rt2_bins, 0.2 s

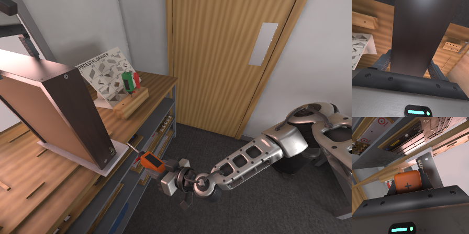R 376 44 85, 57 71 -41, -71 68 19, 42. L 526 378 400, 2 3 -100, -89 46 0, 87. Base. Camera 124 -8 539, 75 -8 -66, -10 -99 0

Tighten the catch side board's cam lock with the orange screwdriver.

0 119 139 120 119 113 153 181 128 128 128 128 128 128 102 128 128 128
